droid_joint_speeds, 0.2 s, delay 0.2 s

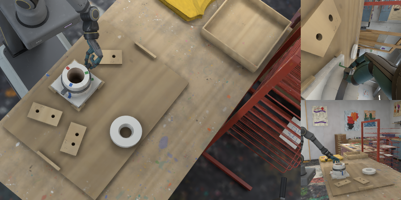R joints -39 6 -5 135 -88 49 70, 435 60 93, 22 -73 -65, 96 29 0, 7, tips 13 27 104, 14 54 105, 5 38 53. Torso joints 509. Base. Camera 1091 -343 1847, -20 28 -94, 58 80 12

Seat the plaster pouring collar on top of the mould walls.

[0.00, 0.00, 0.00, 0.00, 0.00, 0.00, 0.00, 0.83, 0.000, 0.005, 0.005, -0.004, -0.010, 0.000, 0.000, -0.002, 0.011, 0.000, 0.000, 0.000, 0.00]
